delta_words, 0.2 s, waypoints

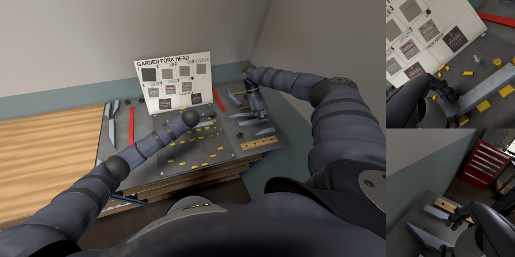R 351 534 459, 25 96 6, 26 0 -97, 34, tips 15 22 124, 24 71 125, 6 71 125, -10 40 66, -22 39 59. L -24 580 408, -2 100 -1, 23 -1 -97, 26, tips 15 -26 124, 24 -67 125, 6 -67 125, -10 -43 56, -22 -41 51. Base. Head -14 56. Camera 1477, 0 83 56, 100 0 0

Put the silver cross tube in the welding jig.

R down 1 tipaway 0 open 1t500500500i500500500m500500500r500500500l500500500 L left 23 up 20 near 1 cw 4 open 5t500503500i500498500m500497500r500501502l500501502 B500500500
